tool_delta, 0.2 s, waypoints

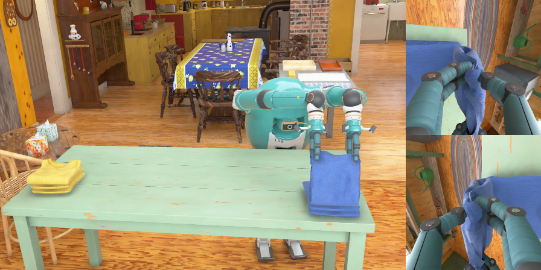R 401 668 1473, -9 82 -57, 11 58 81, 3, tips 0 -10 143, 12 11 145, -12 10 145. L 542 671 1457, -7 82 -56, -12 -57 -81, 2, tips 0 8 143, 12 -10 145, -12 -13 146. Base. Camera 1661, -2 35 94, 100 4 0

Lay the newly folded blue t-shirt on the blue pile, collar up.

R501511511499500500497t500518491i500486494m500487494 L500490511501500500498t500483491i500514494m500516493 B500500500
